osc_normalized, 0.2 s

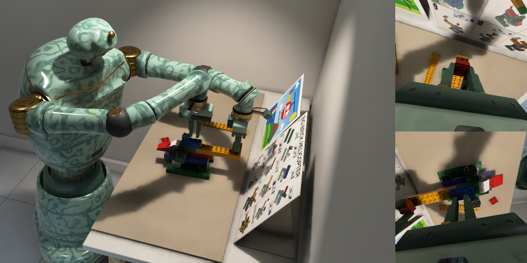R 528 125 158, 1 0 -100, -92 -40 -1, 13. L 672 186 141, 0 0 -100, 39 -92 0, 30. Base. Camera 1162 -914 1084, -41 69 -60, 83 56 7

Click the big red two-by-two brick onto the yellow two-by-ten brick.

[0.005, -0.001, -0.024, 0.000, 0.000, 0.000, 0.76, 0.000, 0.000, 0.000, 0.000, 0.000, 0.000, 0.63, 0.000, 0.000, 0.000]
